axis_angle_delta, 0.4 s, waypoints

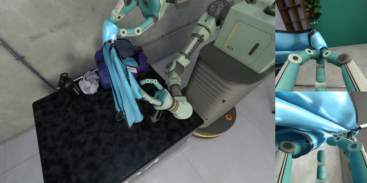R 637 -54 414, 58 -51 64, -48 43 77, 26, tips 0 -20 147, 19 11 146, -18 11 146. L 678 -69 681, 99 9 -14, 11 32 94, 0, tips 0 5 147, 5 -9 146, -4 -4 148. Camera 766 204 834, -22 -50 -83, -85 52 -9

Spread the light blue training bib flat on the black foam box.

right position: 0.3 -0.3 0.1; rotation: -0.29 -0.48 0.83 0.2; gripper: 1.2; thumb: 0.0 0.8 0.0; index: -0.6 -0.3 0.0; middle: 0.6 -0.4 0.0
left position: 0.1 0.0 0.0; rotation: 0.44 0.42 -0.80 0.2; gripper: 5.1; thumb: 0.0 -3.2 -2.6; index: -3.2 2.5 -3.4; middle: 3.8 2.4 -4.1
